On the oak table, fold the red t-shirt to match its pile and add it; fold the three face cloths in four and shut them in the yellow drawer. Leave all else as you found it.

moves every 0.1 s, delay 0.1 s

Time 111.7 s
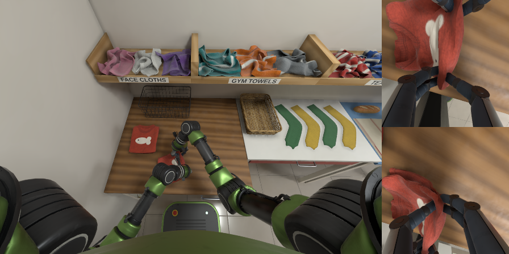C557 R485705336501600500586499551004t500478643i512498645m488499645e541652269 L489705304499598518597497523004t500506642i512485646m488484644e428651216 E500557

R490473507505504501500 L487473505508505501500
R489474509505504501500 L485474507508505501500
R489474510505504501500t500525489 L484475509508505501500
R488475511506504501500 L482476510508505501500
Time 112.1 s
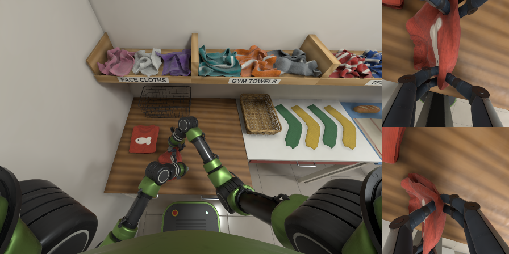C557 R481696338501600506589497546004t500478643i512498645m488499645e540652270 L484696306499596527599496517004t500506642i512485646m488484644e429649212 E500557

R488476512506504501500 L481476511509505501500
R488477512506504501500 L481477511509505501500
R489478512505505501500 L481478512509505501500
R490480512505505501500 L481480512508506502500m500518493
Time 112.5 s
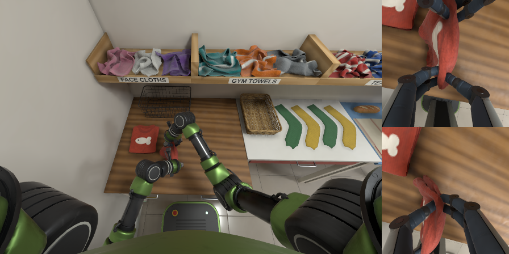C557 R477687343500599512591495542004t500478643i512499645m488499645e538651272 L478687311501593536599495510004t500506642i512485646m488484644e433648207 E500557

R491481512505506502500 L482481512508507503500
R491482513505506503500 L482482513509508504500
R491482513505507504500 L482482513509509505500
R491482513505507504500 L481482514509509505500
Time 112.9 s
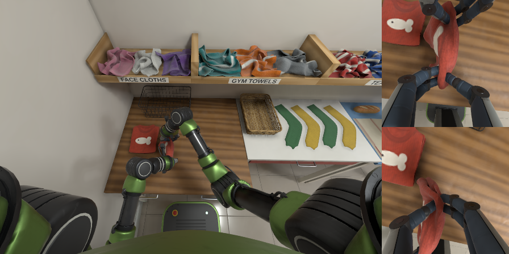C557 R473680347499598518593494535004t500478643i512499645m488499645e536649274 L471680316502589545600497502004t500506642i512485646m488485644e439649207 E500557

R491483513505507504500 L480483514509509505500
R492484514505506503500 L480484515509508505500
R492484514505506503500 L480484516509508505500
R492485514505506504500 L479485517509508505500
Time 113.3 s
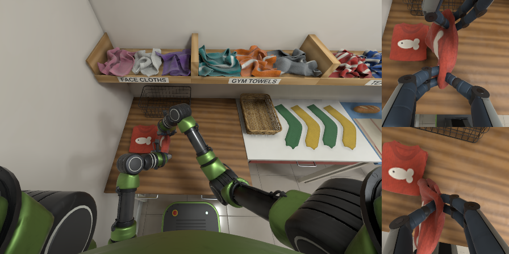C557 R470674353497597524596497527004t500478643i512499645m488499645e534648276 L464675321502584555600503491004t500506642i512485646m488485644e445650209 E500557

R492486515505507504500 L479486517509509504500m500518493
R493488514505507504500 L480487517508508504500
R494489513504506503500 L482489516507507504500
R495491510503504502500 L485491513506506504500
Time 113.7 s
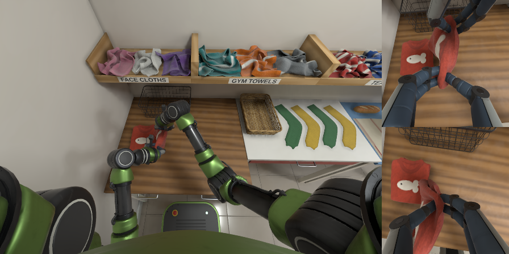C557 R467669358495595529598500520003t500478642i512499645m488498645e532647278 L456670328504578563598510481003t500506642i512486646m488485644e449652215 E500557

R496493508503503502500 L489494509505505503500
L494496504
hold
L500498499
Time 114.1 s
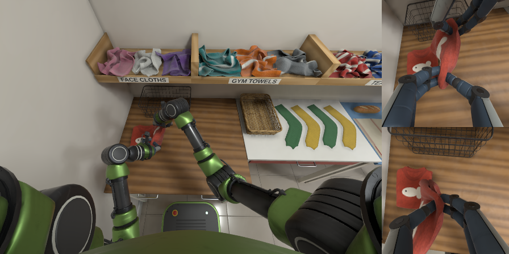C558 R465666361494594533599501515003t500478642i512499645m488498645e530645278 L451666332506574567596515475003t500506642i512486646m488485644e449653220 E500557

hold
hold
hold
hold
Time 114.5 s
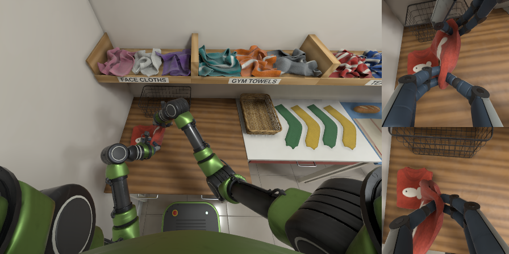C557 R465667361493594533599502516003t500478642i512499645m488498645e531646279 L452667333505574567596515476003t500506642i512486646m488485644e451654221 E500557

hold
hold
hold
hold
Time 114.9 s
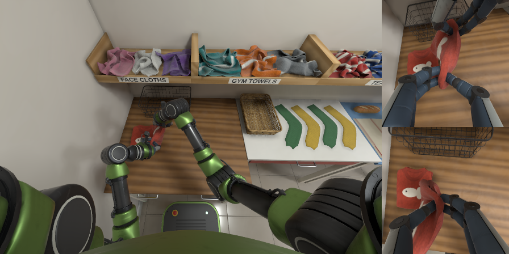C558 R465666361494594533599502515003t500478642i512499645m488498645e530645278 L451666333506574567596515475003t500506642i512486646m488485644e449653221 E500557

hold
hold
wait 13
R500498501501501501500 L497498501501501501500
R498497504502502502500 L493496504502502503500
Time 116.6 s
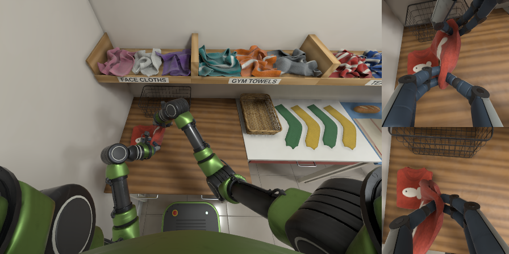C557 R465666361494594533599502515003t500478642i512499645m488498645e530645278 L451666333506574567596515475003t500506642i512486646m488485644e449653221 E500557

R496495507503504503500 L488495509503504505500
R494494509503505504500 L484494513504506507500
R492493510504506505500 L481493517504507508500
R491493511505506505500 L478492519505508509500
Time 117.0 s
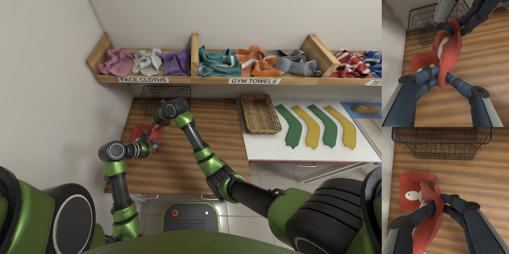C557 R464665364492593536599504512003t500478642i512499645m488498645e531646280 L448666336505572569594520473003t500506642i512486646m488485644e450655225 E500557

R490493512505506506500 L477492520505509509500
R490493512505506506500 L477492520505509510500
R490493512506506506500 L478492520505508510500
R489493512506506506500 L478493521505508510500
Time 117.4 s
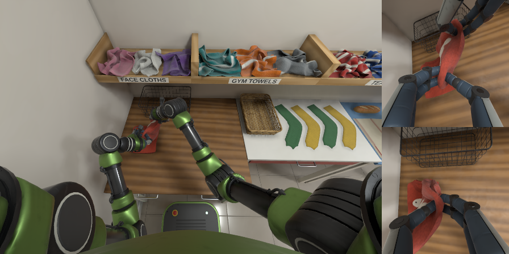C558 R459662368489590541599510504003t500478642i512499645m488498645e529645279 L439663343505569573588532464003t500506642i512486646m488485644e446655235 E500557

R489494512506507506500 L478494521506508509500
R489495511505507506500 L478495521506508509500
R489497511505506506500 L479496522506508510500
R489497511506506506500 L479497522505508510500
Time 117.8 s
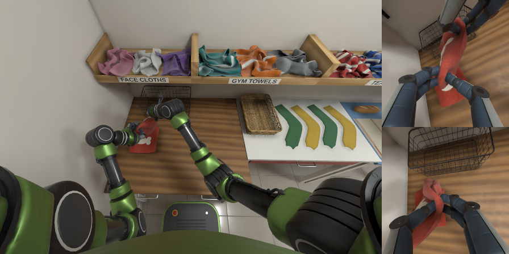C558 R455660373486587548598517497003t500478642i512498645m488498645e528644279 L431661351505564577579544458003t500506642i512486646m488485644e443656244 E500557

R489499510506506506500 L479498522504508510500
R488499510506505506500 L479498522503508510500
R487499509506504506500 L479498523502508511500
R487499509507504506500 L479498523502508511500i500521490
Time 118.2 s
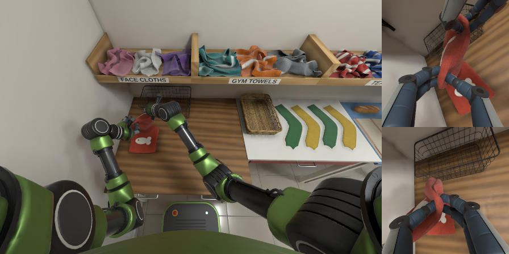C558 R451660377484582555597524492003t500478642i512498645m488497645e527644279 L424660360506561579569555453003t500505642i512486646m488485644e440655253 E500557

R487500509507504506500 L479499524502508511500
R487500509507504506500 L479499524502507511500
R486499509507504506500 L479499524502507511500
R486500508507504506500 L480499524502507511500
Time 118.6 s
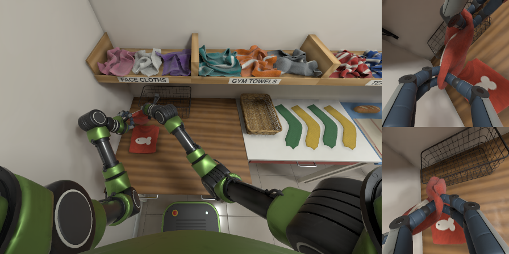C558 R446660381481576562594532490003t500478642i512498645m488497645e525644279 L416660369506559580556565448003t500505642i512486646m488484645e435653262 E500557

R487500509507504506500 L482499525501507511500m500519492
R488499510506504506500 L484499526501507511500
R489499512506503505500 L486499527501507510500
R489500512506503505500 L487499527501507509500
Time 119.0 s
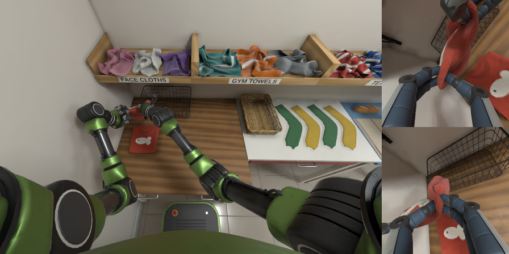C558 R441660385480570569591539488003t500478642i512498645m488497645e523643279 L409660378505559581543572445003t500505642i512486646m488485645e431651271 E500557

R491502512506502504500 L489500526501506508500
R492502512506502503500 L490501524501505507500
R494502510505502502500 L493501519500504506500
R496501507504502502500 L496501514500503505500
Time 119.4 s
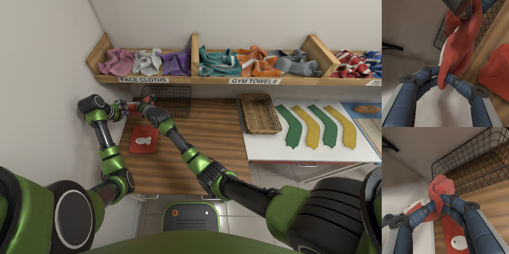C558 R437661390479564574589544488003t500478643i512498645m488497645e521641281 L405661388506558581531576443003t500505642i512487645m488485645e428647279 E500557

R499500503 L498500508
hold
L501498500
hold
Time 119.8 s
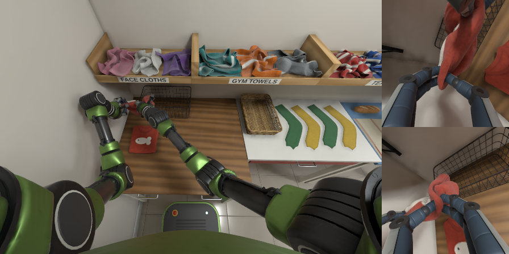C558 R436661392479561576588546488002t500478643i512498645m488497645e520640282 L403661392506558581526577442002t500505642i512487645m488485645e427646282 E500557

hold
R501499499
hold
hold
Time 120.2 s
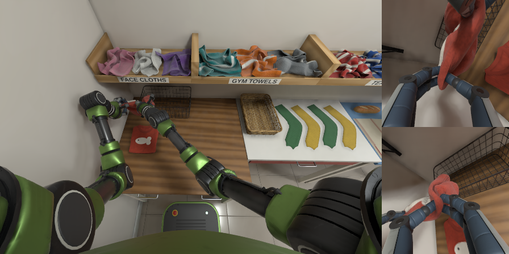C558 R435661392479561576588546488002t500478643i512498645m488497645e520640282 L403661392506558581526577442002t500505642i512487645m488485645e427646282 E500557

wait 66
R501501497 L501501497
R501504495 L501504495
R501508492 L500508492
R501511489499500500500 L500512490499500500500
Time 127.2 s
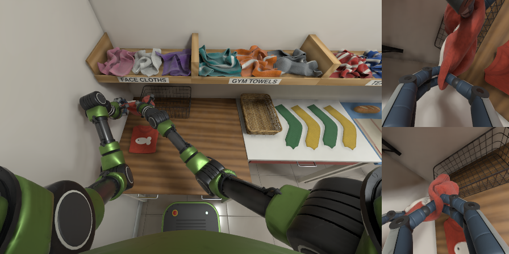C558 R435662392479561576588546488002t500478643i512498645m488497645e520640281 L404662391506558581526577442002t500505642i512487645m488485645e428646282 E500557

R501514487 L501515488
R501516486 L501516486
R501517485 L501516486499500501500
R501517485499500501500 L501517485498500501500
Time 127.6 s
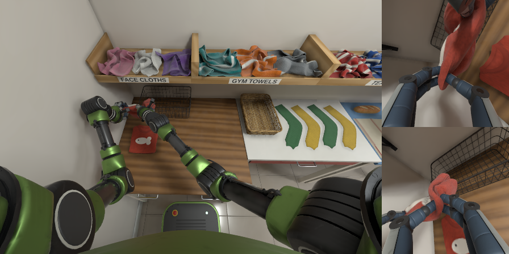C558 R435667388479562576588545487002t500478643i512498645m488497645e521642279 L403667388506559580527577442002t500505642i512487645m488485645e429648278 E500557

R501517485498500500500 L500516486
R501518485497499500500 L500517485498500500500
R501517486496499500500 L500517486498500500500
R501517486496499500500 L501518486497500500500
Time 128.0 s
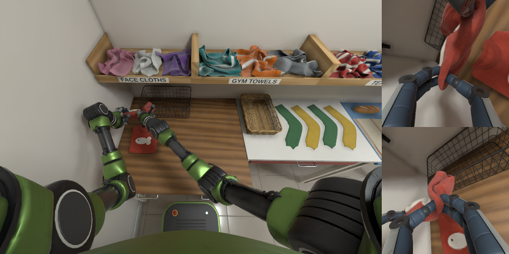C558 R435673383479564574588545487002t500478643i512498645m488497645e522643276 L403673383505561579526576440002t500505642i512487645m488485645e430650274 E500557

R502517485496500500500 L501517486
R502517485496500500500 L501517486498500501500
R501516485496500500500 L501517485498500501500
R501516486496499500500 L501517485497500500500
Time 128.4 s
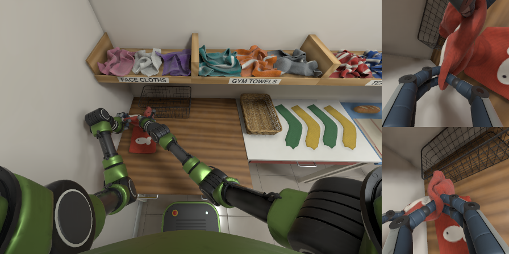C558 R435680378479567571588544485002t500478643i512498645m488497645e523645274 L403680378505563577526574438002t500505642i512487645m488485645e431651270 E500557

R501516485495499500500 L501516485497500500500
R502517485495499500500 L501517485497500500500
R501516485494500500500 L501516485497500501500
R501516485494500500500 L501516485497500501500
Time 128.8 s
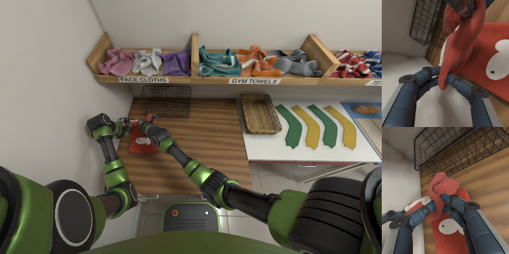C558 R435686374478571567589543483002t500478643i512498645m488497645e524646272 L403686373505566575526572435002t500505642i512487645m488485645e433652266 E500557

R501515485493500500500 L501516485497500500500
R502516484493499499500 L501516485497500500500
R501514485493499500500 L501515486497500500500
R501513486494500500500 L501513486497500500500
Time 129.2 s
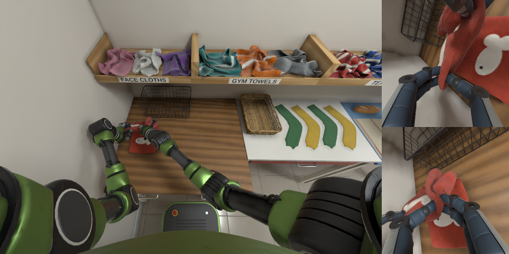C558 R435692369478576561589541480002t500478642i512498645m488497645e525646271 L403693368505568573526569433002t500505642i512487645m488485645e434653263 E500557

R501510489495500500500 L501510489497500500500
R501507491496500500500 L501507491
R501504495
R501501497
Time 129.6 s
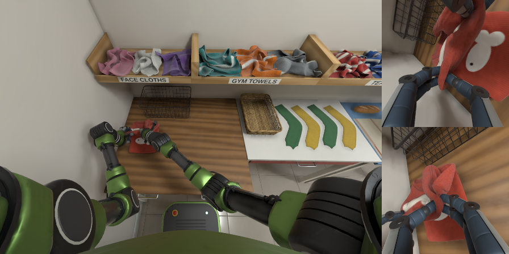C558 R435697365478580556589540478002t500478642i512498645m488497645e525647270 L403697364505571570526567431002t500505642i512487645m488485645e435654261 E500557

hold
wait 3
R502498498
hold
hold
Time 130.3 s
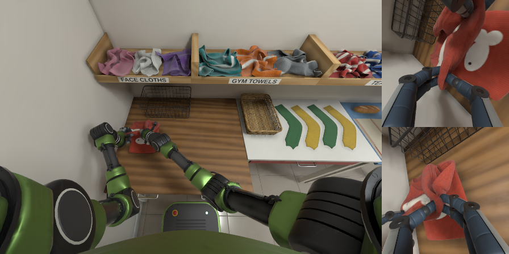C558 R435697364478581555589540477002t500478642i512498645m488497645e525647270 L403697364505571570526567430002t500505642i512487645m488485645e435654260 E500557

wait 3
R502499499 L502499499 B500501500
R503499499 L503499499 B500502500
R505499499 L504500499 B500504500
R507499499 L506500499 B500505500
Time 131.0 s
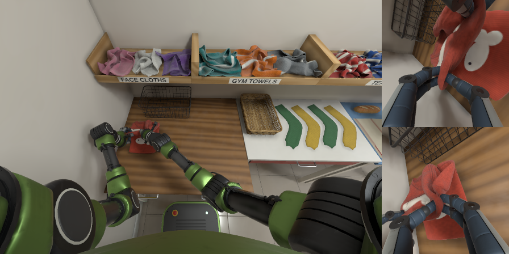C558 R435697364478581555589540477002t500478642i512498645m488497645e525647270 L403697364505571570526567430002t500505642i512487645m488485645e435654260 E500557

R508499499 L508499499 B500507499
R510499498 L509499498 B500508499
R511499498 L511499498 B500509500
R513499498 L512499498 B500510500
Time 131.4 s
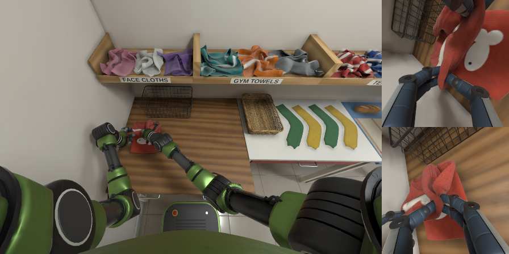C558 R435698365478581555589540478002t500478642i512498645m488497645e525649271 L403699365505571570527567431002t500505642i512487645m488485645e434655261 E500557

R514498499 L514498499 B500512499
R516498499 L515499499 B500513499
R516500498500499500500 L516499499 B501513500
R517499498 L517499498 B501514500
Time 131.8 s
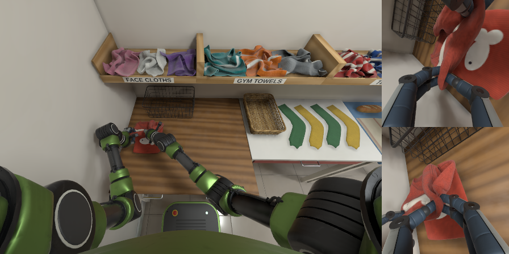C557 R442698362477581554589540479002t500478642i512498645m488497645e531651267 L410699362504571570527567431002t500505642i512487645m488485645e438656256 E500557

R519499498 L518499498500499501500 B500515499
R520499499 L519499498 B500516499
R519499498 L519499498 B500516499
R520499498 L519499498 B500516499
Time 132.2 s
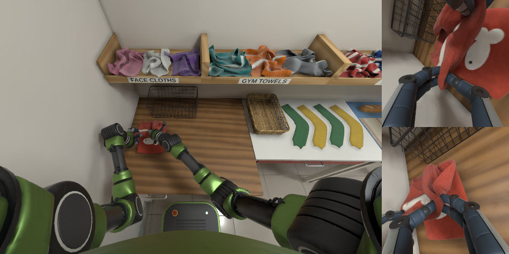C557 R448697364477581555589540479002t500478642i512498645m488497645e534651266 L416697364504571570527567431002t500505642i512487645m488485645e439655256 E500557

R520499499 L520499499 B500516499
R521499499 L520499499 B500517499
R520499498 L520499499 B500517499
R520499498 L519499498 B500516499
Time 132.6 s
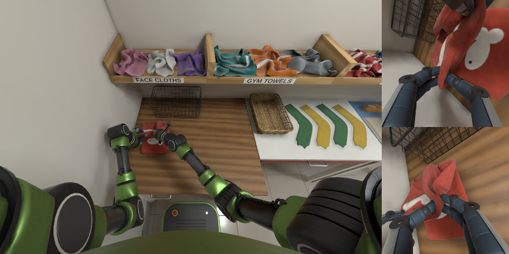C558 R456699362477581555589540479002t500478642i512498645m488497645e540655261 L424700361504571570527567431002t500505642i512487645m488485645e443657252 E500557

R519499498 L519499498 B501516500
R520499498 L519499498 B501516500
R519499499 L519499499500500500500 B500515499
R517500499500499500500 L517499498 B500514499
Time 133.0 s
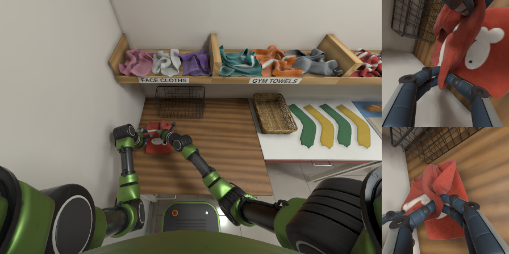C557 R460697363477581554590540480002t500478642i512498645m488497645e542653260 L428697362503571570528567431002t500505642i512487645m488485645e442655251 E500557

R516499499 L516499498 B500513499
R516499498 L515499498 B500512500
R514499498 L514499499 B500511500
R513499499 L513499499 B500510499
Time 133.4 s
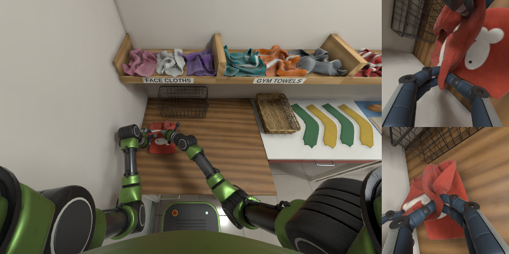C557 R467699363476581554590540480002t500478642i512498645m488497645e545656258 L434699362503571570528567431002t500505642i512487645m488485645e443657250 E500557

R511499499 L511499499 B500508499
R510500499 L509499499 B500507500
R509499499 L508499498 B500506500
R507499499 L507499499 B500505500
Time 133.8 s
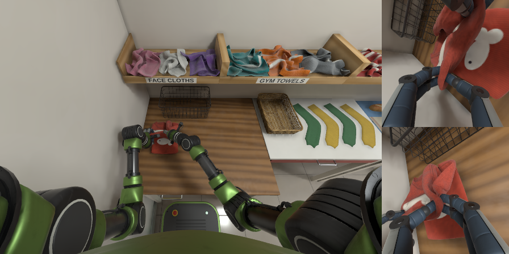C557 R471701362476581554590540480002t500478642i512498645m488497645e547658256 L439701361503571570528567431002t500505642i512487645m488485645e444659249 E500557

R505499499
B500501500
L502499499
hold
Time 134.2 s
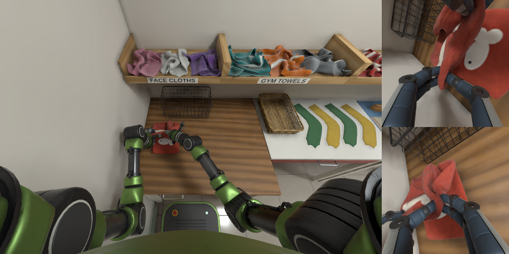C557 R474698364477581554590540480002t500478642i512498645m488497645e549655257 L442698363503571570528567431002t500505642i512487645m488485645e445656251 E500557

hold
hold
hold
R501500498499501501500 L500500498
R501501497498502502500 L500501498499500500500
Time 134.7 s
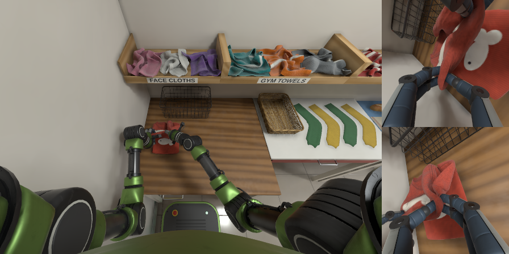C557 R474698364477581554590540480002t500478642i512498645m488497645e548655257 L442698363503571570528567431002t500505642i512487645m488485645e445656250 E500557

R501503496496503503500 L500503496498501501500
R501505495495504503500 L500504495497501501500
R501506494494506504500 L500506494496501501500
R502507493493507505500 L500507493495501501500
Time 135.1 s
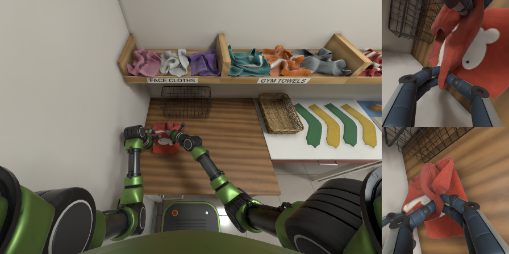C557 R474699363476582552588541475002t500478642i512498645m488497645e549655256 L442699362503573569527566429002t500505642i512487645m488485645e445656250 E500557

R502507492493507505500 L500507492495501501500
R502507492492506505500 L500507492495501501500
R502508491492506505500 L500508491495501501500
R502508490492507505500 L500508491495501501500
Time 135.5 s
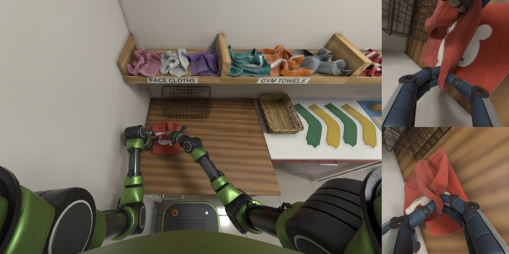C557 R474702360475585546583543465002t500478642i512498645m488497645e549656255 L441702359503576564525562425002t500505642i512487645m488485645e445656251 E500557

R502508490493507505500 L500508491495501501500
R501508490493507505500 L501508491495501501500
R501508490493507505500 L501508490495501501500
R501509490492507504500 L500509489494501501500
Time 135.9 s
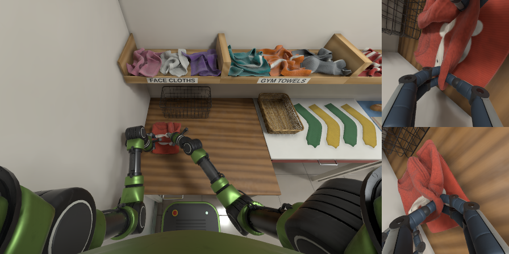C557 R474705357474588541577544454002t500478642i512498645m488496645e550656254 L441705356503580559524557421002t500505642i512487645m488485645e445656251 E500557

R501509489492507504500 L500509489494501501500
R501509488492508503500 L500509488493502501500
R501510487492508503500 L501509488493502501500
R501510487492507503500 L501509488493502501500
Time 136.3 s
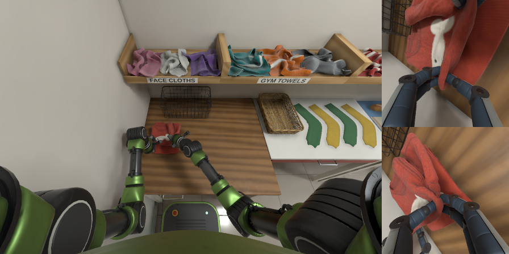C557 R475709354473590534570543443002t500478642i512498645m488496645e550656253 L441709353503584553522552417002t500505642i512487645m488485645e445656251 E500557

R501509488493507503500 L501509488494501501500
R501508489493506503500 L500509488494501501500
R501507490495505502500 L500508489495501501500
R501506491496504502500 L500507491496501501500
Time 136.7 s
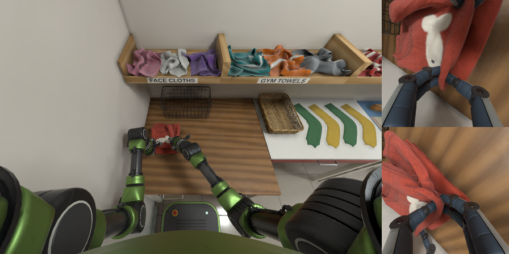C557 R475712350472592529563540434002t500478642i512498645m488496645e551656252 L442712349503588547520546413003t500505642i512486645m488485645e445656252 E500557

R501505494497502501500 L500506493
L500506494497500500500
R501504497
hold
